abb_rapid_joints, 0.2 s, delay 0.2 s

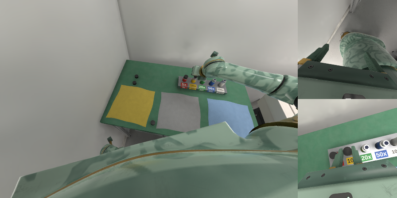R joints 32 69 -47 115 53 -81 -82, 481 -418 873, 52 -26 -81, -44 -90 0, 26. L joints -21 1 -12 91 15 -74 35, 178 183 559, 0 1 -100, 0 -100 -1, 110. Torso joints 334. Base. Camera 130 -16 1352, 46 -12 -88, -24 -97 0
T_ROB_R: MoveAbsJ [32.4,68.7,-47.1,114.6,52.6,-81.4,-81.6], vmax, fine, tool0;
T_ROB_R: g_MoveTo 25.9;
T_ROB_L: MoveAbsJ [-20.9,1.4,-12.5,90.5,15.3,-74.5,35.0], vmax, fine, tool0;
T_ROB_L: g_MoveTo 110.0;
Set_torso [334.0];
Set_base [0.0,0.0,0.0];

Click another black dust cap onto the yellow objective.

T_ROB_R: MoveAbsJ [31.7,68.3,-47.5,113.6,51.4,-80.1,-81.6], vmax, fine, tool0;
T_ROB_R: g_MoveTo 0.8;
